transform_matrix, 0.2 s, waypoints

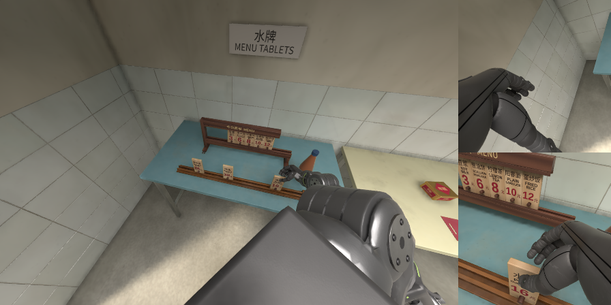R 274 -488 126, 44 32 -84, 59 -80 0, 24, tips 13 21 105, 18 57 105, 4 58 106, -11 57 102, -24 59 91. L 433 249 591, 0 0 -100, -100 0 0, 81, tips 13 10 103, 18 -89 104, 3 -90 105, -11 -90 102, -24 -88 86. Base. Head -39 47. Camera 113 -50 717, 53 -43 -73, -62 -78 0
right matrix: 0.673 0.594 0.440 0.274 0.498 -0.804 0.324 -0.488 0.547 0.002 -0.837 0.126; gripper: 0.024; thumb: 0.013 0.021 0.105; index: 0.018 0.057 0.105; middle: 0.004 0.058 0.106; ring: -0.011 0.057 0.102; little: -0.024 0.059 0.091
left matrix: 0.001 -1.000 -0.001 0.433 -1.000 -0.001 0.000 0.249 0.000 0.001 -1.000 0.591; gripper: 0.081; thumb: 0.013 0.010 0.103; index: 0.018 -0.089 0.104; middle: 0.003 -0.090 0.105; ring: -0.011 -0.090 0.102; little: -0.024 -0.088 0.086
base: 0.000 0.000 0.000
head: -0.673 0.819

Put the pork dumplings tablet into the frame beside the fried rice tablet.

right matrix: 0.673 0.595 0.439 0.274 0.498 -0.804 0.325 -0.488 0.546 0.000 -0.838 0.112; ring: -0.010 0.058 0.102; little: -0.023 0.060 0.091
left matrix: 0.001 -1.000 0.000 0.433 -1.000 -0.001 0.000 0.250 0.000 0.000 -1.000 0.591
